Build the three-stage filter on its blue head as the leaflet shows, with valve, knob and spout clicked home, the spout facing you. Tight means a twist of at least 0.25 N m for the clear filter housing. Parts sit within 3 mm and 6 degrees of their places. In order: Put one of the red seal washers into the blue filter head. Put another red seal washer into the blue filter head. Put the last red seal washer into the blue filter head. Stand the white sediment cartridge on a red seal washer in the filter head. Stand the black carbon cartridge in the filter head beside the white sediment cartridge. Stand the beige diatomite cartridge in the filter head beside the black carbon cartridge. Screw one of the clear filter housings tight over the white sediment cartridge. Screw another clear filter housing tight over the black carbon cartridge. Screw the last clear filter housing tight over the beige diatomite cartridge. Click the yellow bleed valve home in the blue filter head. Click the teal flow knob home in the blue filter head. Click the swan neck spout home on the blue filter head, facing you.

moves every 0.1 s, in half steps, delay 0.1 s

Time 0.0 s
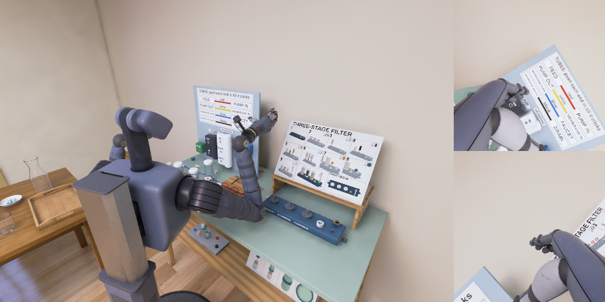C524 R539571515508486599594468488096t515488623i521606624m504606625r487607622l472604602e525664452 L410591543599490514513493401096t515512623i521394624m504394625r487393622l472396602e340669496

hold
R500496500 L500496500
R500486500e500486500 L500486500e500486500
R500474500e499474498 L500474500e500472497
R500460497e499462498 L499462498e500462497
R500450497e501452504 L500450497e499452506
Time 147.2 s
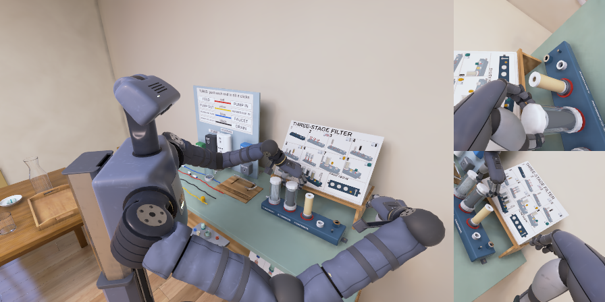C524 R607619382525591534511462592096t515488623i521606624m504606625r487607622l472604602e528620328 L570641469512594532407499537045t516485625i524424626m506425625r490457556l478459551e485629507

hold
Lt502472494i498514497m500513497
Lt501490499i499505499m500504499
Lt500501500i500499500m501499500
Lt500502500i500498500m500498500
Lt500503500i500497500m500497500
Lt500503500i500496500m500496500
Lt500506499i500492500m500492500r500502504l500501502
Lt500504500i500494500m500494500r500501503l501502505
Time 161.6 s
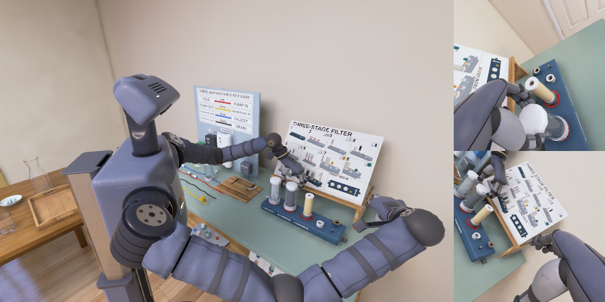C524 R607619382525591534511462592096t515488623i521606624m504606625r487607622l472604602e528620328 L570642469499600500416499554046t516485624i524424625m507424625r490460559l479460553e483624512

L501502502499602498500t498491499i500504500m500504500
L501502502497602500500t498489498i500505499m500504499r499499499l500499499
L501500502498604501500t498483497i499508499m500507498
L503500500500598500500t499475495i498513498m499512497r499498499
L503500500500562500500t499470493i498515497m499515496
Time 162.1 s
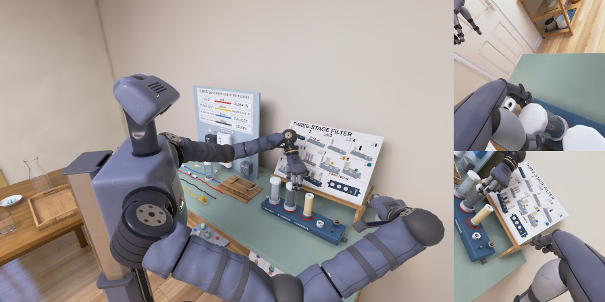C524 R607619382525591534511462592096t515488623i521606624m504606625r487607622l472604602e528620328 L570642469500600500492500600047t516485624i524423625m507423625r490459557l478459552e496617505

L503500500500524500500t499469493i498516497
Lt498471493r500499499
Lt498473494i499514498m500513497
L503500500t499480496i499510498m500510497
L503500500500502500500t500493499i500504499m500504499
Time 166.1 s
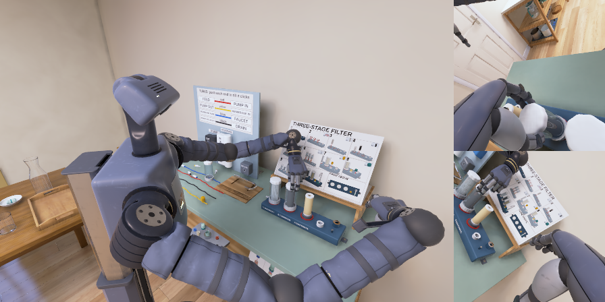C524 R607619382525591534511462592096t515488623i521606624m504606625r487607622l472604602e528620328 L569642469500600500506500600047t516485624i524423626m507423625r490459556l478459551e499614503

L503500500500506500500t499502500i500498500m500498500
L503502500500496500500t499503500i500497500m500497500
L502500499500486500500t499505500i500496500m500496500
L500500500500472500500t499505500i500495500m500495500r500500502l500500502
L498500501500444500500t499503500l501502505
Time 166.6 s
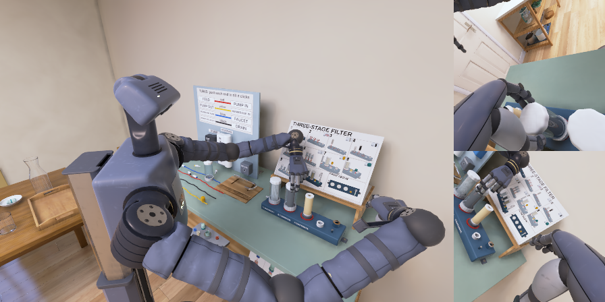C524 R607619382525591534511462592096t515488623i521606624m504606625r487607622l472604602e528620328 L570642469500600500505500600055t516489625i524419626m507419625r490459557l478459552e501613502

L498500501500418500500i499498500r500501506
L497500503500406500500r500500504l500500503
L497500500500402500500r499500504l500500502
L499500498500402500500r500500502l500500502
L500498497500402500500t499499500r500500502
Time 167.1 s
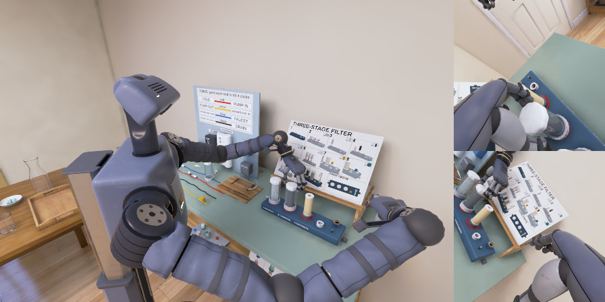C524 R607619382525591534511462592096t515488623i521606624m504606625r487607622l472604602e528620328 L570642470500600501434499575061t516491625i523416626m507416625r490459563l478460558e487620511

L500500497499402498500r500500502
L500500497499402498500r500500502
L500500500498402501500
L500500500498402501500t500497500i500503500m500504500
L502500499500402500500t500496500i500504500m500505500
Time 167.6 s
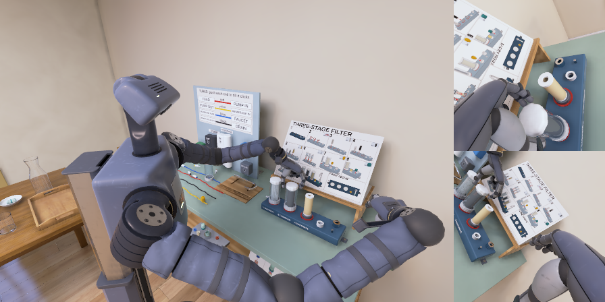C524 R607619382525591534511462592096t515488623i521606624m504606625r487607622l472604602e528620328 L570642469500600500400500495060t515491625i523416626m507416625r490459566l478461559e484624512

L502498499501408502500t500496500i500504500m500505500
L500500500501442502500t500496500i500505500m500505500l500500501
L500500500501480502500t500496500i500505500m500505500
L498500501501502502500t500498500i500501500m499502500
L498500501501512502500t501485498i500506499m499507498r500500498l501500498
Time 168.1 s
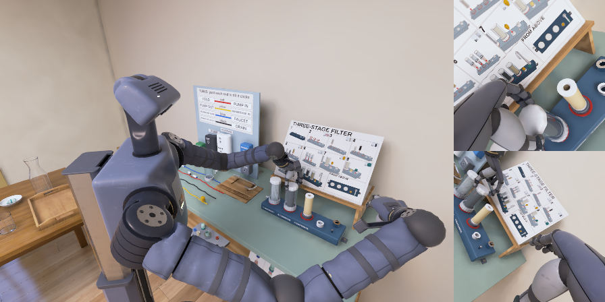C524 R607619382525591534511462592096t515488623i521606624m504606625r487607622l472604602e528620328 L570642469500600499415500447049t515487625i523423626m507422626r490459566l478461560e491627503

L498502501500544500500t502471494i499512498m499513496r500500497
L500502500500580500500t502465490i499516496m500517494l501500497
L498500501500598500500m500516495r500500497l501500497
L500500503500602500500t502465490i498517496m500519494r500500497
L501500502498602501500t501469492i498516497m500518495l500500498
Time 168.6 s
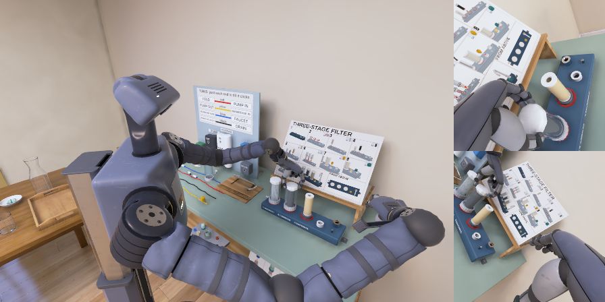C524 R607619382525591534511462592096t515488623i521606624m504606625r487607622l472604602e528620328 L570642469499600500400499502045t516484624i524424625m506423625r490460563l479460556e485625510

L501500502497602500500t499473494i498514498m500515497r500500497l500500498
L503500503499602498500t498479496i499511499m500512498l500500498
L503500503499602498500t498484497i499508499m500509498r500500497l500499498
L503502503500602500500t497488498i499506499m500507498r500499497l500499498
L504502502498602501500t497491499i499504500m500506499l500499498
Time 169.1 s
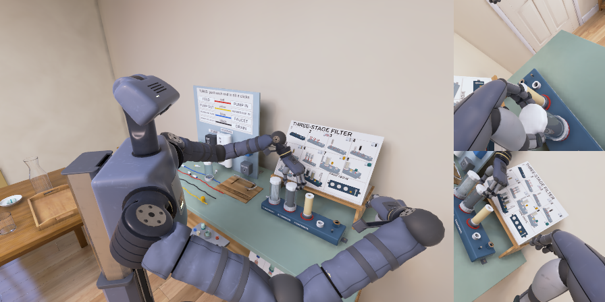C524 R607619382525591534511462592096t515488623i521606624m504606625r487607622l472604602e528620328 L569642469500600501441499581046t517485624i524424625m506423626r491460559l479460553e486620513

L504502502498602501500t496492499m500505499
L504500502500596500500t496487498i499506499m500508498r499498499l500499499
L503500500500562500500t497479496i499510498m500511497
Lt497476496i499512498m500513497
Lt497475495i499512498
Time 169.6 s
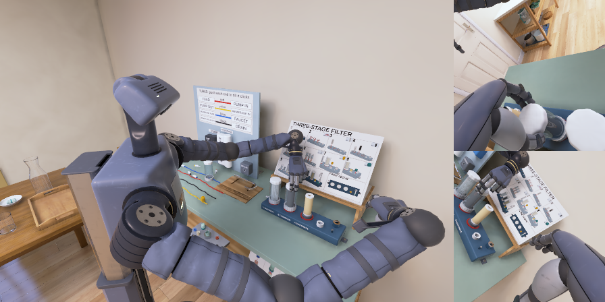C524 R607619382525591534511462592096t515488623i521606624m504606625r487607622l472604602e528620328 L569642469500600500510500600046t516485624i524424625m507423625r490457556l478458551e501613502

Lm499513497
Lt498482497i498509499m499510498
L504500499500502500500t500494499i499503499m500504499
L504500499500504500500t501501500i500499500m500499500
L504500499500502500500t500502500i500498500m500498500
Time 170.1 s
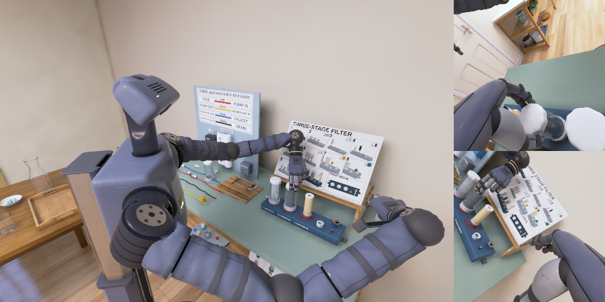C524 R607619382525591534511462592096t515488623i521606624m504606625r487607622l472604602e528620328 L569642469500600500511500599047t516485625i524423625m507423626r490457556l478458551e501613502

L503500500500496500500t500503500i500497500m500497500
L503500500500486500500t499504500i500496500m500496500
L500500500500472500500t499505500i500494500m500494500r500501502l500501501
L498500501500444500500t499503500i499495500m500496500r500502506l501502505
L498500501500418500500t499501500i499497500r500501505l500501504
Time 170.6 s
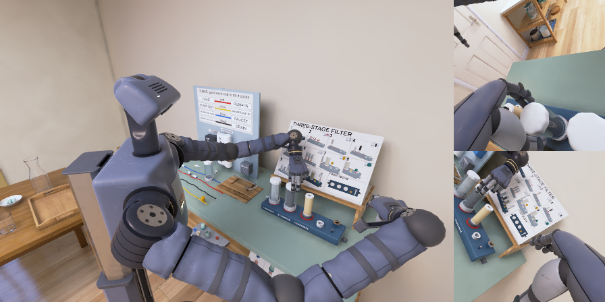C524 R607619382525591534511462592096t515488623i521606624m504606625r487607622l472604602e528620328 L570642469500600501496499600059t516491625i525417625m507417626r490458557l478459552e500614503

L498498501499406498500r500501503l500501503
L497498500499402498500r500500502l500500502
L499500498500402500500r500500502
L500500497500402500500r500500502
L500500497500402500500r500500502l500500502
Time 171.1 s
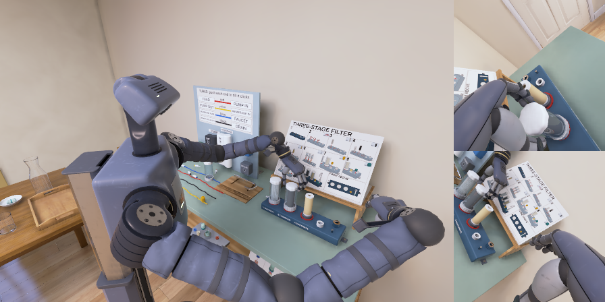C524 R607619382525591534511462592096t515488623i521606624m504606625r487607622l472604602e528620328 L570642470499600501421499562060t515491625i524415625m507416626r490459563l478460557e485620513

L499500498500402500500r500500502
L500500500499402498500
L502500499499402498500t500496500i500504500m499505500r500501502l501501502
L502502499498402501500i500505500
L502500499501408502500t500496500i500505500m500505500
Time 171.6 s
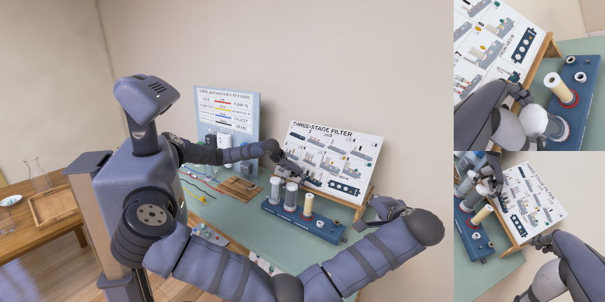C524 R607619382525591534511462592096t515488623i521606624m504606625r487607622l472604602e528620328 L570642469500600499402500478057t516489625i524417625m506418626r490460566l478461559e485624511

L500500500501442502500t499496500i500505500m500505500
L500500500501480502500t500501500i500501500m500501500
L498500501501502502500t500490499i500505500m500505499r500500499l500499499
L498500501501512502500t502477496i499510499m500511497r500500497l500500498
L498500501500544500500t503464491i498517497m499517495l501500497
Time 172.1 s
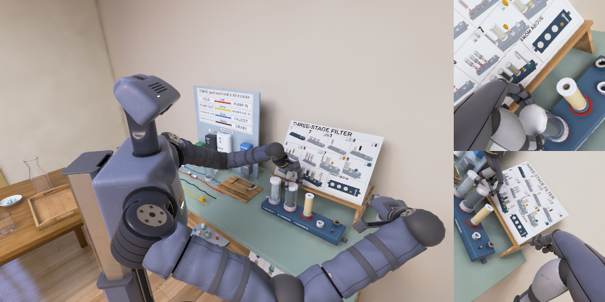C524 R607619382525591534511462592096t515488623i521606624m504606625r487607622l472604602e528620328 L570642469500600500414500448048t515486625i524423625m506422626r490460566l479461559e491626503

L500500500498580501500m499517495r500500497l501500497
L500500503498598501500t501465490i499518496m500519494r500500497
L500500503500602500500t500468492i499516497m500517495r500500497l501500497
L500502503500602500500t499473493i499513497m500514496r500500497l500500498
L501502502500600500500t498479496i499510498m500511497r500500497l500500498
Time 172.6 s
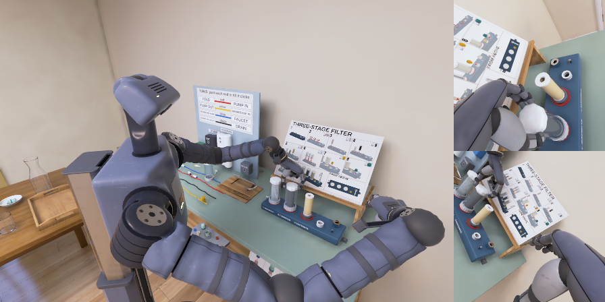C524 R607619382525591534511462592096t515488623i521606624m504606625r487607622l472604602e528620328 L570642469499600501402499521045t517484625i524424625m506424625r490460561l479461555e483623513

L501500502497600500500t497484497i499507499m500509498r500499497l500500498
L503500503497602500500t497488498i499505499m501507499l500499498
L503502503500602500500t497490499i499504500m500505499r500499498
L503502503500602500500m500506499r500499498l500499499
L504502502500602500500t497485498i499507499m500509498l500499499
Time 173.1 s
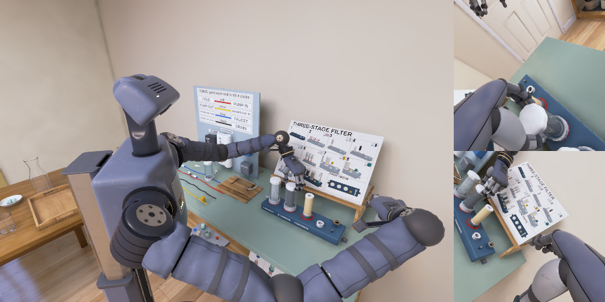C524 R607619382525591534511462592096t515488623i521606624m504606625r487607622l472604602e528620328 L569643469500600501456499590047t517485624i524424625m506423625r490459558l479460552e488618512

L504502502498596501500t498486498m500508498
L504500502498564501500t499495500i500502500m500503500r500500501
L503500500500528500500t500501500i500499500m500499500l500501501
Lt499503500i500498500m500498500
L501500502500498500500t498504500i500497500m500496500
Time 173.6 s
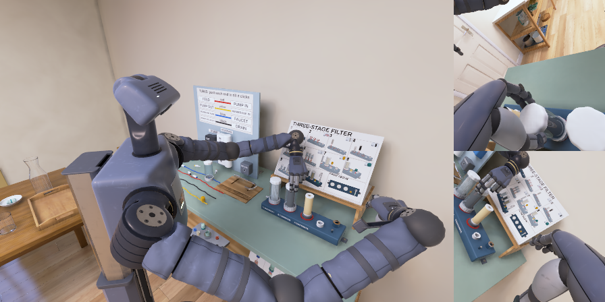C524 R607619382525591534511462592096t515488623i521606624m504606625r487607622l472604602e528620328 L570643469500600500511500599049t518486625i524422626m507422626r490459558l478460552e501612502

L501500502500486500500t499505500i500496500m500496500
L500500500500472500500t499504500i500494500m500494500r500501503l501500503
L500500500500444500500t499502500i500496500m500496500r500502503
L498500501500418500500r500501506
L498500501500404500500t499500500l500500502
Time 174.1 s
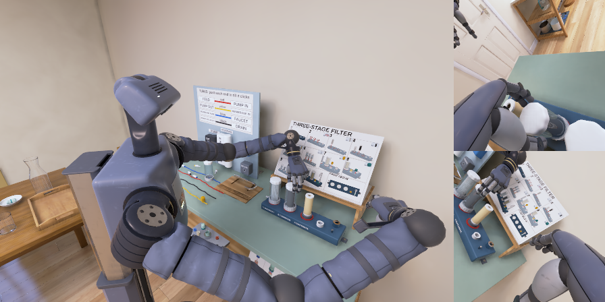C524 R607619382525591534511462592096t515488623i521606624m504606625r487607622l472604602e528620328 L570643469500600501481499598060t516491625i524416626m507416626r491460561l479460555e497615506

L497500500500402500500
L499500498500402500500r500500502l500500502
L500500497499402498500
L500500497499402498500r500500502l500500502
L499498498498402501500
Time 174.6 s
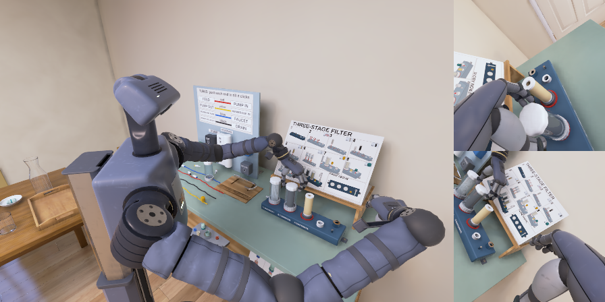C524 R607619382525591534511462592096t515488623i521606624m504606625r487607622l472604602e528620328 L570643469500600501412500547061t516491625i524416626m507416626r491461565l479460558e483620515

L500498500498402501500
L502500499500402500500t499497500i500504500m500505500l501501501
L502502499500402500500t499490500
L502500499500408500500i500505500m500505500
L500500500501442502500t500496500i500505500m500506500
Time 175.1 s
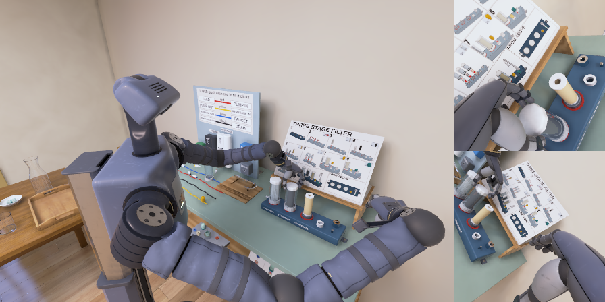C524 R607619382525591534511462592096t515488623i521606624m504606625r487607622l472604602e528620328 L570643469500600499408500461052t515487625i524419626m507420626r491460566l479461559e487625508

L500500500501482502500t501501500i500501500m500501500
L501500502t502491498i499504499m500505498r499499499l500500499
L500500500501512502500t503476495i499510498m499510497r500500497l500500498e495490512
L500500500501544502500t504464490i498516497m499516495l500500497
L500500500500580500500m499516495r500500497
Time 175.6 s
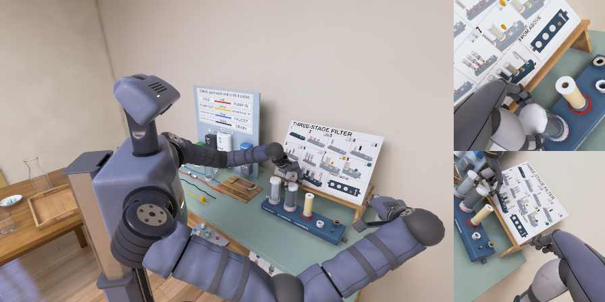C524 R607619382525591534511462592096t515488623i521606624m504606625r487607622l472604602e528620328 L570643469500600500412500453046t514484624i524423625m506423625r490460565l479461558e491625505

L501500502500598500500t503464490i498518497m500518495r500500497l501499497
L501500502500602500500t503466491i499517497r500500497
L501500502498602501500t501470492i499515497m500515496r500500497l501499498
L501500502497602500500t500476495i499511498m500511497r500500497l500500498
L501500502497602500500t499482497i499508499m500508498l500500498
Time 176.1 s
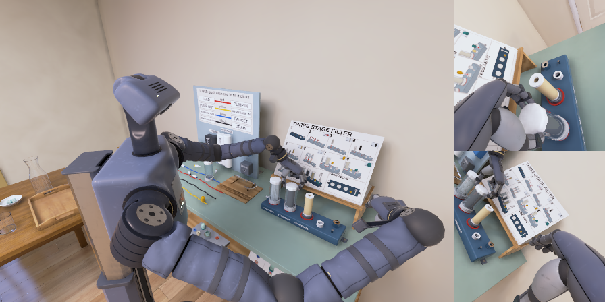C524 R607619382525591534511462592096t515488623i521606624m504606625r487607622l472604602e528620328 L570643469499600501407499538045t515484624i524424625m506424625r491460560l479460554e482620515

L501500502499602498500t498487498i499505499m500506499r500499497l500500498
L503500500500602500500t498490499i500504500m500505500l500499498
L503500500500602500500t498492499i500503500m500504500
L503500500500602500500t498488498i499506499m500506498r499499499
L503500500498596501500t498481497i499509499m500509498r499498499l500499500
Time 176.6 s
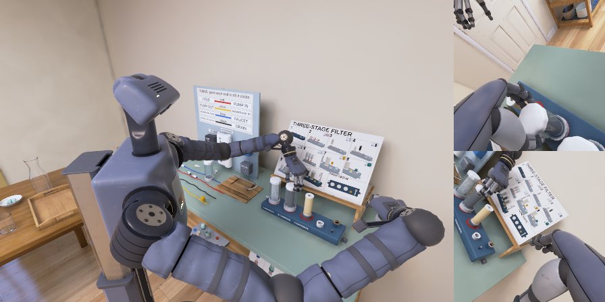C524 R607619382525591534511462592096t515488623i521606624m504606625r487607622l472604602e528620328 L570643469500600501474499596047t515485624i524423626m506423626r491459557l479459551e491616510

L503500500498562501500t498478496i499511498m500511497
L503500500500526500500t498474495i499513498m500513497
Lr500499499
Lt498476495i498512498m500512497
Lt499483497i498509499m500509498
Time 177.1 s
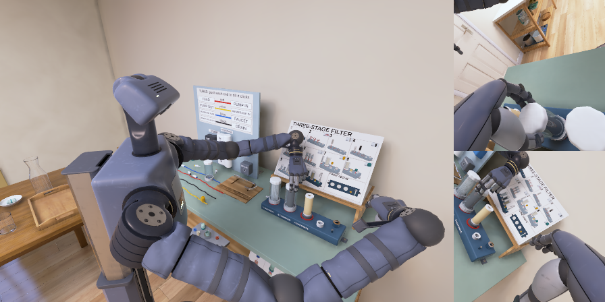C524 R607619382525591534511462592096t515488623i521606624m504606625r487607622l472604602e528620328 L570643469500600500510500599045t514484625i525424625m507423625r490457556l478458551e501612503

L502500499500502500500t500494499i499503499m500503499
Lt500501500i500499500m500499500r500501500
Lt500502500i500498500m500498500
L502500499500498500500t500503500i500497500m500497500
L502500499500486500500t500504500i500496500m500496500
L500500500500472500500t500506500i500494500m500494500r500501502l500501501
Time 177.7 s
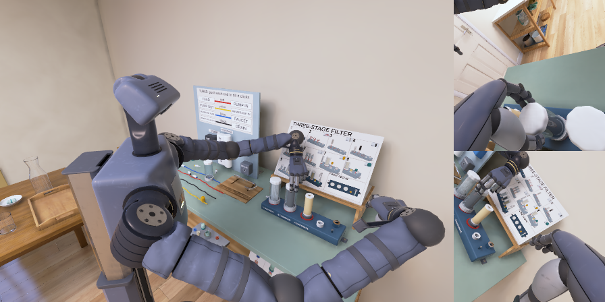C524 R607619382525591534511462592096t515488623i521606624m504606625r487607622l472604602e528620328 L570643469500600500511500599051t515487625i525421625m507421626r490458556l478458551e501612502

L498500501500444500500t500503500m500496500r500501506l501502506
L500500503500418500500i499498500r500501505
L498500501500406500500l500501503
L497498500499402498500r500500502l500500502
L499498498499402498500r500500502l500500502
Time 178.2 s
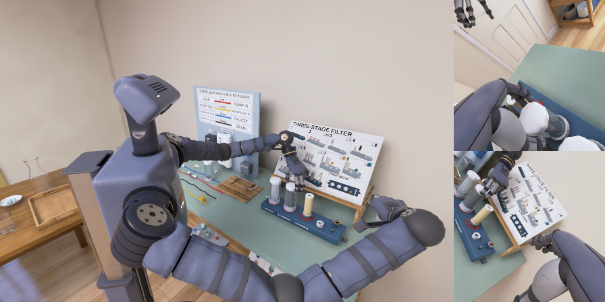C524 R607619382525591534511462592096t515488623i521606624m504606625r487607622l472604602e528620328 L570643469499600501456499590060t515491624i524416625m507416625r490459562l479461557e490617511

L499500498500402500500
L500500497498402501500r500500502l500500502
L500500497497402500500r500500502
L500500500500402500500r500500502
L500500500500402500500t500496500i500504500m500504500
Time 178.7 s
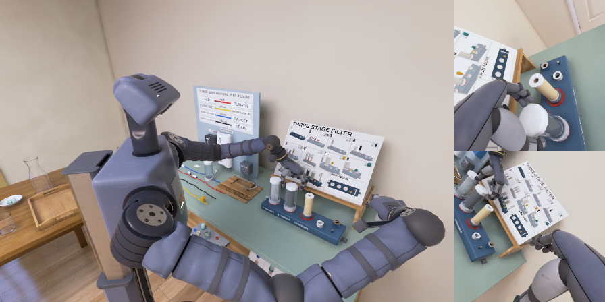C524 R607619382525591534511462592096t515488623i521606624m504606625r487607622l472604602e528620328 L570643469499600500402499522060t515491624i524416625m507416625r490459565l478461559e482620515

L502498499500402500500t500495500i500505500m500505500
L502500499500408500500i500505500m500505500
L500500500501442502500t500496500i500505500m500505500
Lt500501500i500505500m500504500
L498500501501500502500t501491499m499504499
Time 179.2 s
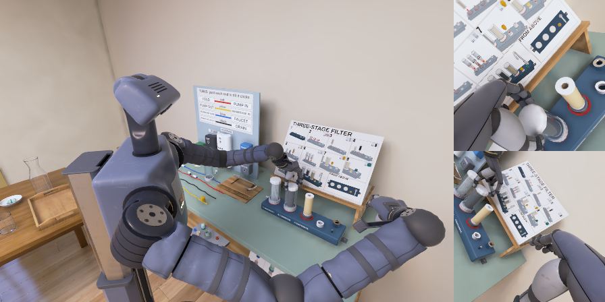C524 R607619382525591534511462592096t515488623i521606624m504606625r487607622l472604602e528620328 L570643469501600499415500447051t515487624i524421625m507421626r490459566l478461559e491625505

L498502501501512502500t502477496i499509498m499510497r500500497l501500498
L500502500501542502500t503464491i498515497m499516495
L500500500500574500500i498515497r500500497l501500497e460482546
L500500503500590500500t502463490i499518497m500518495r500500497
L500500503500594500500t502465490i499517496m500517495l501500498
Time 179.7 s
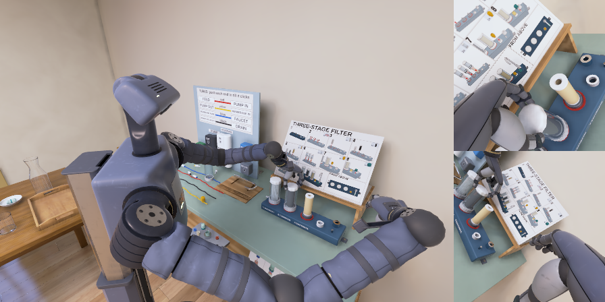C524 R607619382525591534511462592096t515488623i521606624m504606625r487607622l472604602e528620328 L570643469499600500404500473045t516484624i523424625m506424625r490460563l479461557e487623510

L501500502498594501500t500469492i499515497m500515496r500500497l500500498
L501500502497594500500t499476495i499511498m500512497r500500497l500500498
L501500502499594498500t499482497i499508499m500509498l500500498
L501500502499592498500t499481497i499509499r500499497l500499498
L503500503500584500500t500469492i498515497m500515496l500499498
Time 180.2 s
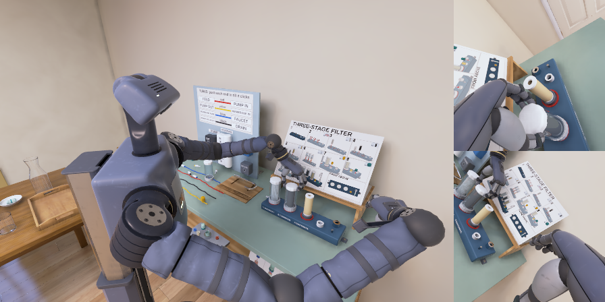C524 R607619382525591534511462592096t515488623i521606624m504606625r487607622l472604602e528620328 L570643469499600501416499554046t516485625i524424625m506424625r490460559l479460554e482618516

L504500502500576500500t501464490i498518496m500518495
L503500500500570500500t500462488i498519495m500519494r499499499l500499499
L503500500498564501500l500499499
L503500500498542501500r499499499
hold
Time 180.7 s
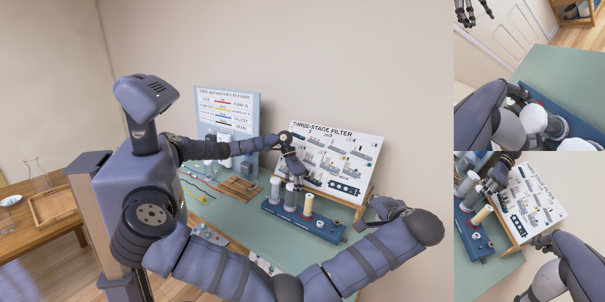C524 R607619382525591534511462592096t515488623i521606624m504606625r487607622l472604602e528620328 L570643469500600501468499595045t518484624i524424625m506424625r490458557l478459552e492615510

Lt495463489i498520496r500499499
hold
L500500500500506500500t493463488
L500500500500520500500
L500500500500532500500
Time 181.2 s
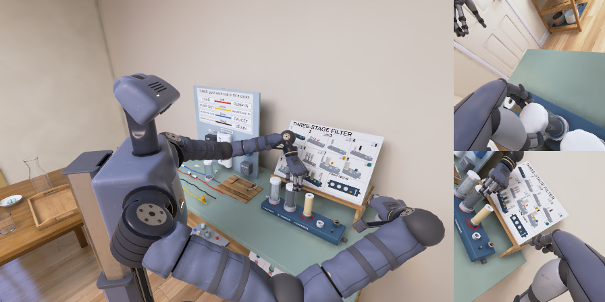C524 R607619382525591534511462592096t515488623i521606624m504606625r487607622l472604602e528620328 L570643469500600500475500597044t520484625i524424626m506425625r490457556l478458551e494615509

L500500500500526500500t492463488
L500500500500514500500
Lt489463488
hold
Lt495473493i499516497m501513496
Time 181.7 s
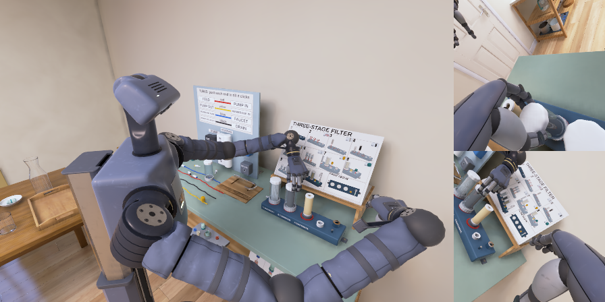C524 R607619382525591534511462592096t515488623i521606624m504606625r487607622l472604602e528620328 L570643469500600500490500599044t522484624i523424626m505425625r490457556l478458551e497613507

Lt496490499i500505499m500505499
Lt500501500i500499500m500499500
Lt499502500i500498500m500498500
Lt499503500i500497500m500496500
Lt499504500i500496500m500496500
Lt496508500i500491500m501490500r500500503l500501502
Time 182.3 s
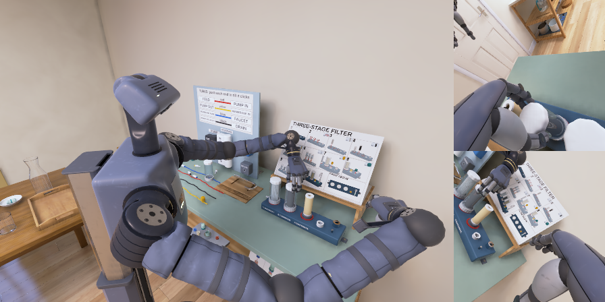C524 R607619382525591534511462592096t515488623i521606624m504606625r487607622l472604602e528620328 L570643469500600500491500600051t522487625i523421626m505422625r490457556l478458551e497613506

Lt495506500i500495500m501493500r500501504l501502506
Lt494503500m501496500r500502507
Lt496499500r500501504l500501502
Lr500500503l500500502
Lt499499500r500500502l500500502
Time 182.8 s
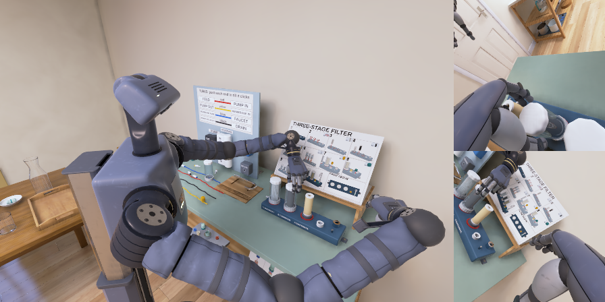C524 R607619382525591534511462592096t515488623i521606624m504606625r487607622l472604602e528620328 L570643469500600500491500600062t516492625i523415626m506415625r490459563l478461557e497613506

Lr500500502
Lr500500502
Lr500500502l501500501
hold
Lr500501501e502510493
Le504524483
Le506530476
Le507528474
